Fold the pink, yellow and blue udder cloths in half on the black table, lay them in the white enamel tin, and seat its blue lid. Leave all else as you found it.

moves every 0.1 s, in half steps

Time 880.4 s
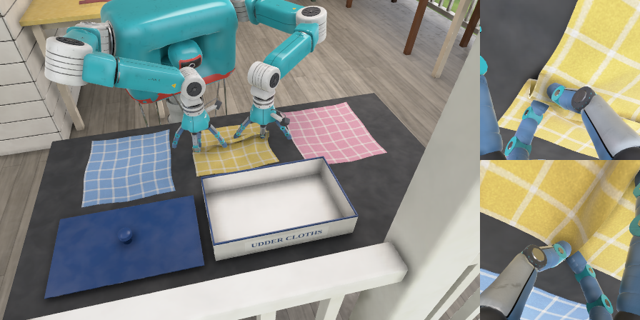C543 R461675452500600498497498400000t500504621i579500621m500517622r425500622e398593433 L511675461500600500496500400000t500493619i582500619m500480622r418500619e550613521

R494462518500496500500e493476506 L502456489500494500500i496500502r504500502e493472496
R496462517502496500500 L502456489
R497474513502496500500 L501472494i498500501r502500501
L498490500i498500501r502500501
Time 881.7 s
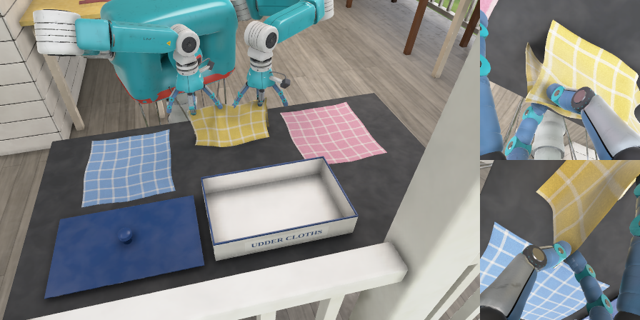C543 R458652470501600499507499400000t500504621i580500620m500517622r425500622e396579438 L509651474500600499507499400000t500493619i577500621m500480622r421500621e555598529

R487452559500496502500e508462523 L493450557
R489470550 L495468547
R494498516 L499494515
R500522482 L505520480
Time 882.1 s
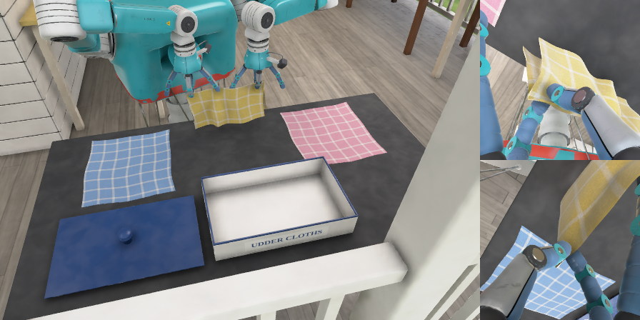C543 R456646479500600499508499400000t500504621i580500620m500517622r425500622e397573441 L508645483500600499508499400000t500493619i577500621m500480622r421500620e558594534

R506536455 L509534453
R509540442 L512538439
R507542437 L513542435
R506546433 L513546433
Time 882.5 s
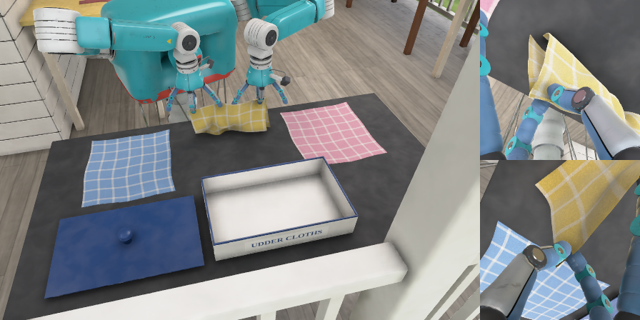C543 R458654467500600499508499400000t500504621i580500620m500517622r425500622e396580437 L510653472500600500508500400000t500493619i577500621m500480622r421500620e554599528

R509550434 L513550433
R509552436500498500500 L513552435
R508552438e499536486 L512552438
R506552441e499534488 L510550440
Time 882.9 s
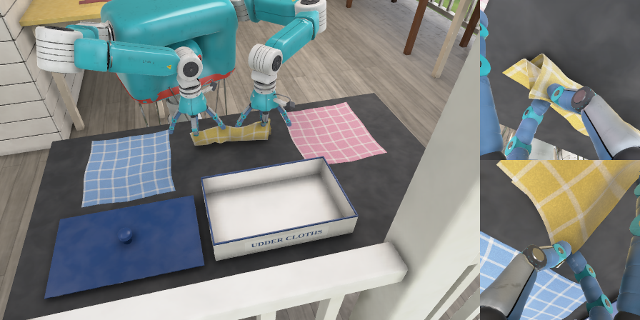C543 R460665454500600500508500400000t500504621i580500620m500517622r425500622e395588434 L512664458500600500508500400000t500493619i577500621m500480622r421500621e548607520

R507548445i499500500e502532489 L511546444500498498500
R506544449 L511542450
R503536454 L510534456
R503530460i497500501 L508528463
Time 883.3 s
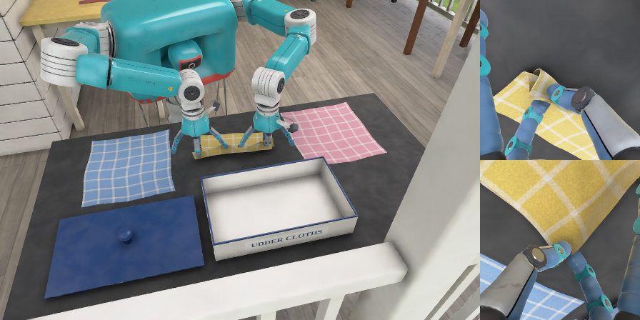C543 R462674443500600500508500400000t500504621i580500620m500517622r425500622e395594432 L514673447500600500508500400000t500493619i577500621m500480622r421500621e540613513

R502522467i496500502 L507520468
R502518473i496500502 L506514474
L504506485
R497504495
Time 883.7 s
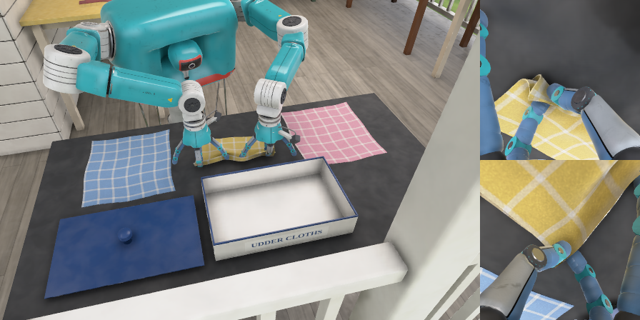C543 R463678437500600500508500400000t500504621i578500621m500517622r425500622e396598431 L515677441500600500508500400000t500493619i577500621m500480622r421500621e534616510

hold
hold
R497502495t500509493 L503498495t500493495
R498500492t500500497i503500498m500489494r494500497 L504496491t500502499i505500497m500511495r497500498
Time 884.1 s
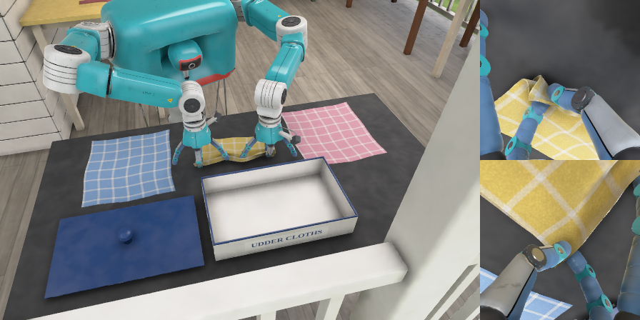C543 R463678436500600500508500400000t500504621i578500621m500517622r425500622e396598431 L515677441500600500508500400000t500493619i577500621m500480622r421500621e534616510

R498498490t500483502i511500493m500500499r488500494 L503496489t500520503i513500492m500502499r490500494
R499498488t500474503i516500489m500509501r480500487 L503494489t500529504i514500491m500494501r485500490
R501494485t500477502i515500490m500512503r485500489 L502492489t500528502i512500492m500491503r485500489
R501488487t500484500i510500493m500509502 L498486490t500517501i509500493r492500493
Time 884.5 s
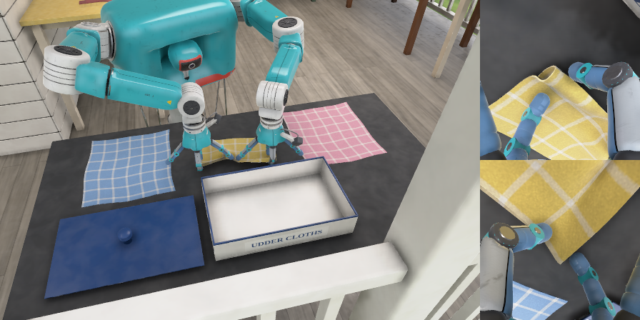C543 R463677434500600500509500400031t500479623i593500611m500524623r407500612e395598431 L516676438500600500509500400034t500523623i592500612m500476623r406500611e531616508

R501472494t500492500i505500496 L499472494t500507500m500497501r496500496
R500452500 L500452498
R503428505500502500500t500499500 L503428503500502500500
R510414514500506500500e501454514 L511412510500504500500
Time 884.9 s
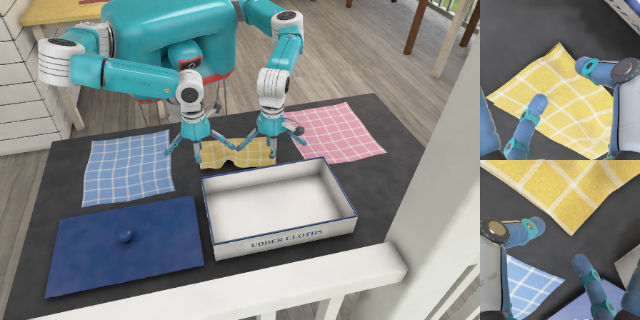C543 R464666434500600500507500400039t500474623i596500609m500526623r408500612e394594432 L516664437500600500508500400039t500526623i596500609m500474623r407500611e530611508

R528426540500514500500e523456519 L529426526500514500500
R547450569500524500500e549466523 L547450540500526500500
R561472582498530500500 L559472548500532500500
R563484583498534500500 L562484551500532500500
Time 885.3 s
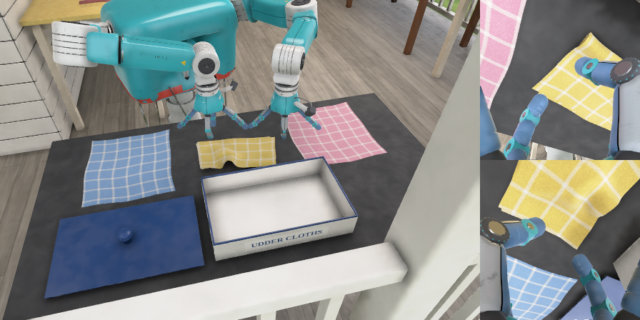C543 R475656448500600499489499401039t500474623i596500608m500526623r408500612e403586437 L527655446500600500489500401039t500526623i596500609m500474623r407500611e541604515

R564490585500534500500 L562490553500532500500
R561492584500532500500 L560492551500532500500
R552494572500528500500e564486542 L552492545500528500500
R540492556500522500500e550488537 L539492534500522500500
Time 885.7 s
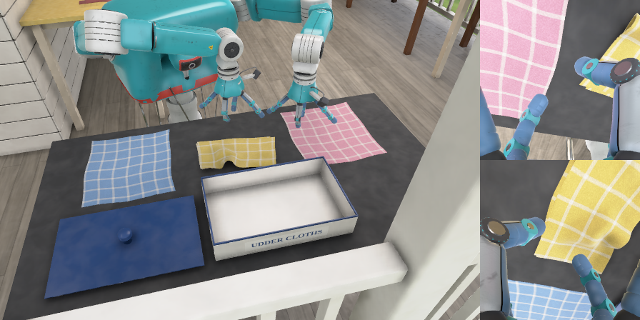C543 R487655464499600499467498406039t500474623i596500608m500526623r408500612e419583445 L539654456500600499467499406039t500526623i596500609m500474623r407500611e554604526

R522494532500512498500e527496520 L521494520502512500500
R507496511500504498500e507502504
R498498500 L498496500500500500500
L498496500
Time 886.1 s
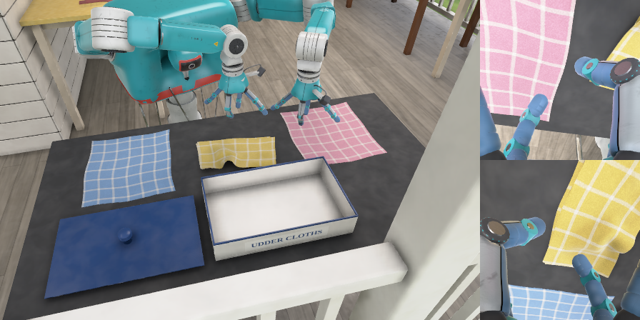C543 R489655467500600498463498407039t500474623i596500608m500526623r408500612e422583448 L540653458500600500464500407039t500526623i596500609m500474623r407500611e556604528

B501500501
B505500508
B512500523
L502498501 B520501540
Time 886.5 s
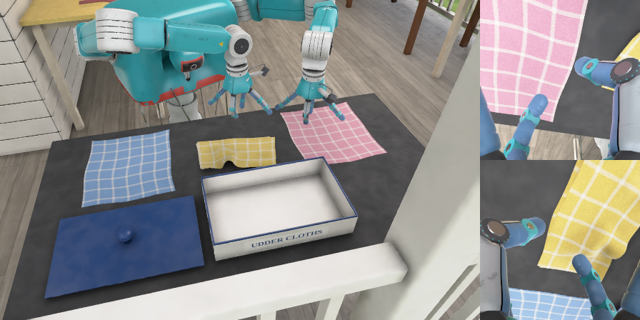C543 R494655466500600498468498405039t500474623i596500608m500526623r408500612e426583445 L546653459501600499468500405039t500526623i596500609m500474623r407500611e557604529

R504498501 L505498503 B528503552
B534504559
L502500500 B537506560
R500498502 B538508556
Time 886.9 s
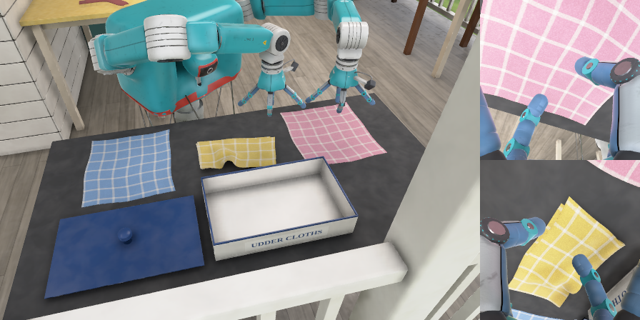C543 R520655469500600498489498401039t500474623i596500608m500526623r408500612e456583434 L572653474501600500490500401039t500526623i596500609m500474623r407500611e567604544

B537511545
B533513535
B527514524
R496496501 B520516510
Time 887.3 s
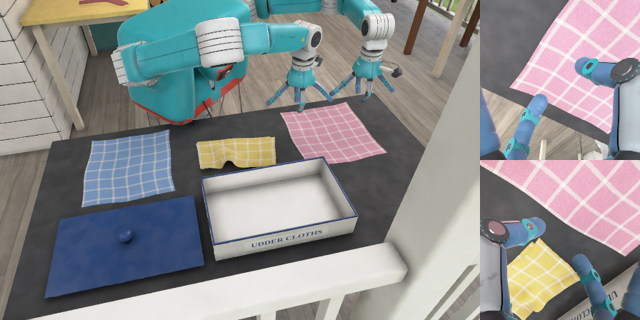C543 R539655473500600498506498400039t500474623i596500608m500526623r408500612e484583428 L590654486500600500506500400039t500526623i596500609m500474623r407500611e573604555

R494496499 L494494499 B512518494
hold
hold
L499496502
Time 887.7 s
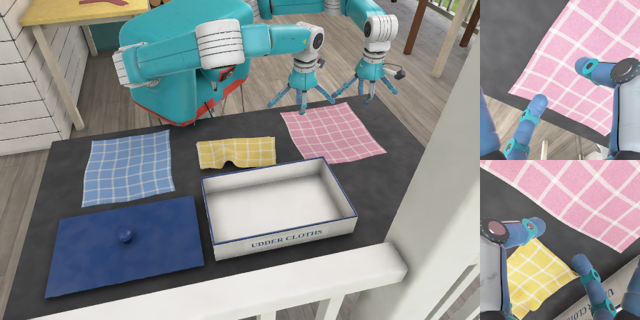C543 R539655469500600498503498400039t500474623i596500608m500526623r408500612e485583426 L590653481501600500504500400039t500526623i596500609m500474623r407500611e576603552

hold
R500498502
hold
hold
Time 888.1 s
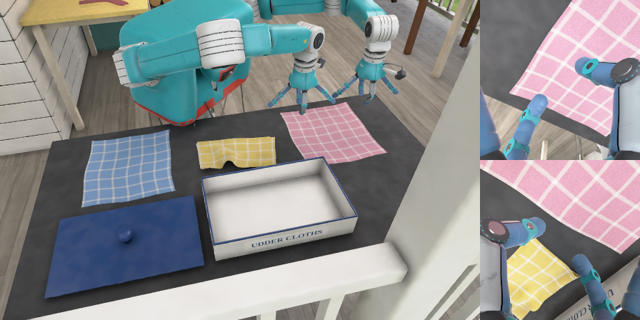C543 R539655470500600498503498400039t500474623i596500608m500526623r408500612e485583426 L590653482500600500504500400039t500526623i596500609m500474623r407500611e576604552

hold
hold
R498522492t500496500m500505500 L500522498t500504500m500495500 B500500500
R500548482 L499548496
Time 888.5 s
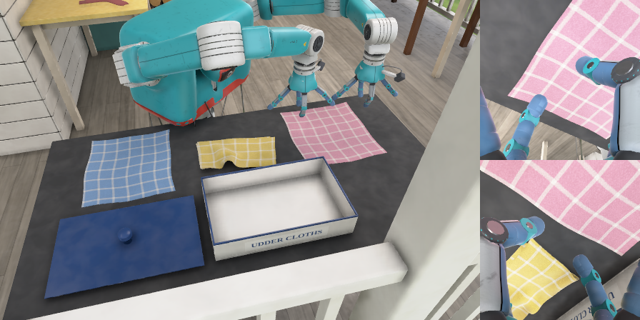C543 R539658469500600498503498400043t500472623i596500608m500528623r408500612e485584425 L590657482500600500504500400043t500529623i596500609m500472623r407500611e576604552

R499562480 L501564494
R501564485 L499566494
R499562494t500499500 L498562499
R498554499 L498554500
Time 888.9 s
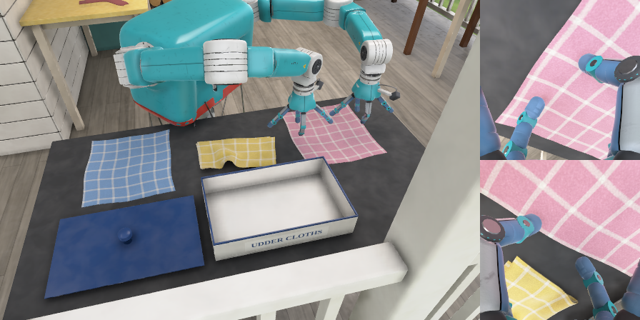C543 R539673466500600498503498400048t500470623i596500608m500531623r408500612e487592423 L590671480500600500504500400048t500530623i596500609m500469623r407500611e577612551

R498544500 L498544500
R500534500e507518502 L498534500
R500524500e505508505 L499524502
R498514500 L500514502
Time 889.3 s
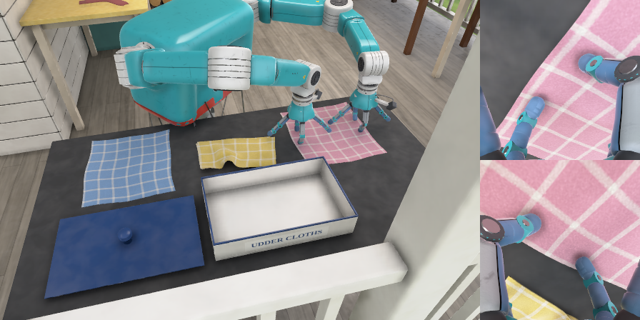C543 R539680466500600498503498400048t500469623i596500608m500531623r408500612e489596424 L590678480500600500504500400048t500530623i596500609m500469623r407500611e577616550

R499506502 L500506502
hold
Rm500499500
Rt500503500i499500501m500493499
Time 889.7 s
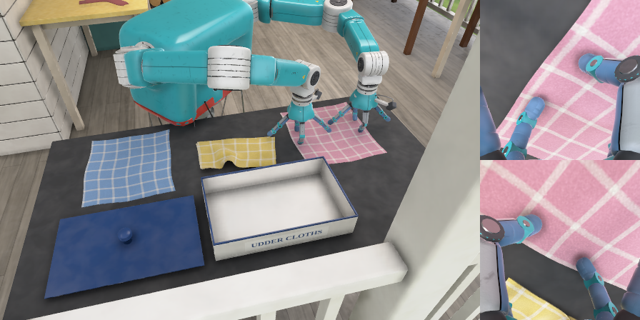C543 R539680466501600498503498400048t500470622i596500608m500532623r408500612e489596424 L590678480500600500504500400048t500531623i596500609m500469623r407500611e576617550

Rt500507498i497500503m500487496r499500500 Lt500492500r498500498
Rt500510497i495500504m500483495r502500502 Lt500487503
Ri495500504m500488497r505500504 Lt500485501
Rt500495502i503500498m500509503r496500496 Lt500481498
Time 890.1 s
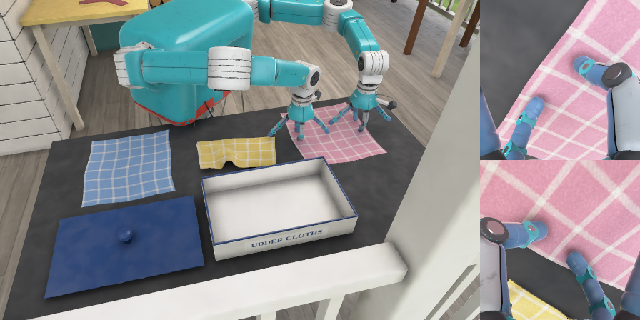C543 R539680466501600499503499400028t500477621i592500612m500518619r410500614e489596424 L590678479501600498504498400042t500524627i596500609m500469623r408500612e577616550

Rt500491503r495500496 Lt500477493
Rt500490503r497500497 Lt500479493
Rt500490503m500508502r497500497
Rt500490503m500508502r497500497
